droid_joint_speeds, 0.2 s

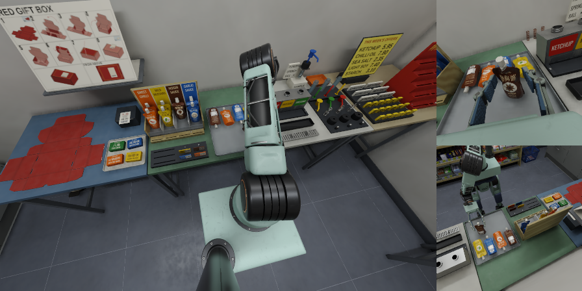R joints 10 71 -27 136 -27 -100 -167, 472 -175 98, 93 0 -38, 0 -100 0, 68. Torso joints 438. Base. Camera -15 121 758, 49 -10 -87, -20 -98 0

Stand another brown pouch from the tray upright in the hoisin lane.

[-0.02, 0.14, 0.23, 0.00, 0.44, -0.19, 0.00, 0.50, -0.001, 0.000, 0.000, 0.00]
